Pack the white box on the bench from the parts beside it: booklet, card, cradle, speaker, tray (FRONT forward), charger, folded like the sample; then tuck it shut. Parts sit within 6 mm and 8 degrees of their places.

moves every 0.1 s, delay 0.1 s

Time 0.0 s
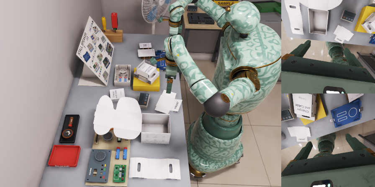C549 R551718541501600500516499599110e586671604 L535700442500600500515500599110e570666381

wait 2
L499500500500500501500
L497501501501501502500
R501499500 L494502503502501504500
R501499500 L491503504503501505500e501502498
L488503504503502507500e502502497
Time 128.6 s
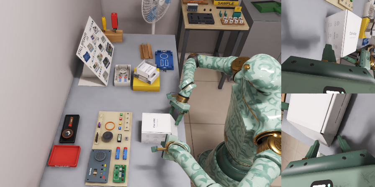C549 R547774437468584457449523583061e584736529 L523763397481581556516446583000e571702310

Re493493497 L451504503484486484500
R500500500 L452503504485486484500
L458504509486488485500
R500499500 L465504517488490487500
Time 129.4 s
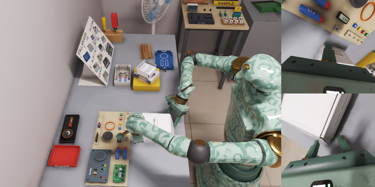C549 R546775437467586461446517583061e582735528 L497767413501597526478475594000e555703360

R499500500502500501500 L506503526500500500500
R498500500503499501500e494491497 L509502515
R495500500506499502500e490484494 L507501507
R492500500508499503500e486479491
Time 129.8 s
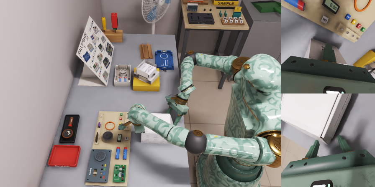C549 R545775437467587462446515583061e581733527 L499768423502597526478475594000e555704365

R489500501510499504500e484477488
R487500501510500504500e484477487
R491500500508500503500e487481488
R495499500505501503500e492486492
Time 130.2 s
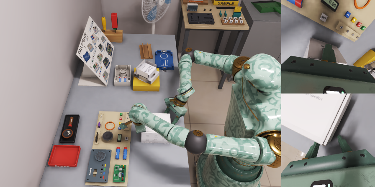C549 R542775437464589473444502582061e575724523 L500768424501597526478475594000e555703365

R497499500e496492496
R498499500501500501500e498497498
hold
hold
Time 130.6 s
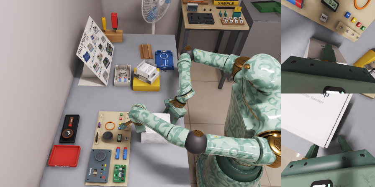C549 R540775437462590477443497582061e573720521 L500768423501597526478475594000e555703365

hold
hold
hold
R510498502e501494503 L496491500
R519493505e503486507 L491480500
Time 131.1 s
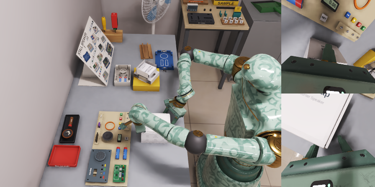C549 R541775438462590477443497582061e573719521 L499767423502597526478475594000e555703365

R520480513 L492464499
R515466520 L500454495500500501540
R513457525 L507454482500500501540
R512453526 L512460469500500500540
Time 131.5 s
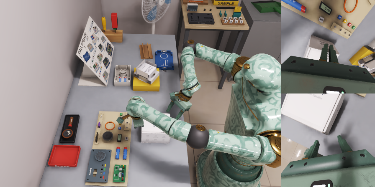C549 R548762446461589477444497583061e578710529 L498750421500597526478475594037e557694363

R511453526 L516471459500500499533
R510454526 L519477454
R509460522 L520480452
R508468517 L520481451
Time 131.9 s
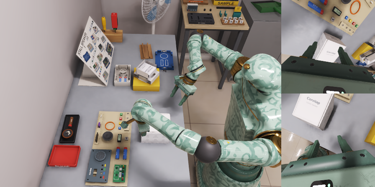C549 R552744456461589477444496583061e589700539 L505739402501597526478475594070e561684342

R505482510 L520482451e521482456
L519482452e522486459
L516485459e521490466
L513488468e517493475
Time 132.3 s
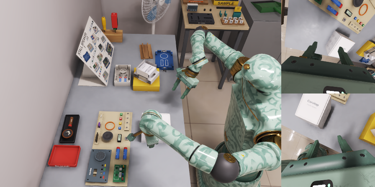C549 R553740458462590478444496583061e591699540 L511732385500596526478474594070e567679328

L508494482e509497487
hold
R500499500 L501500499
hold
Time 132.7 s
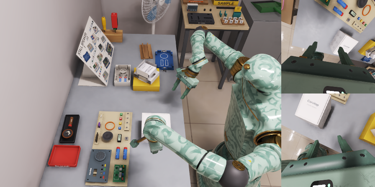C549 R553740458462590478444496583061e591699540 L514730379501597526478475594070e572678321

hold
hold
hold
hold
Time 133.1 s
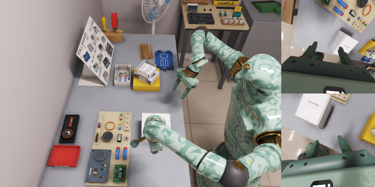C549 R553740458462590478444496583061e591698540 L514730378501597526478475594070e572678321

hold
hold
hold
hold
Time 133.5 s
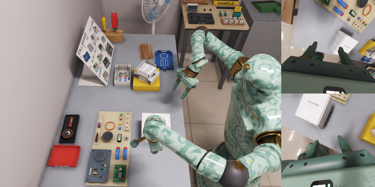C549 R553740458462590478444496583061e591698540 L514730378501597526478475594070e572678321

done
